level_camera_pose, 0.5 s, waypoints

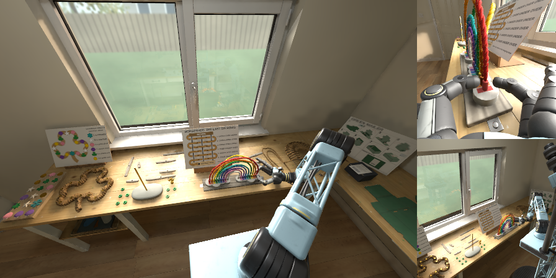R 348 844 607, -98 7 21, 21 0 98, 24, tips 0 -25 158, 30 121 160, 0 22 160, -30 120 161. Base. Camera 904, 0 65 76, 100 0 0
R587711402402507521521500598024t500500500i500500500m500500500r500500500 B500500500

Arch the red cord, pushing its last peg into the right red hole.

R590708401402507521521500598040t500491500i500504497m500509500r500505496
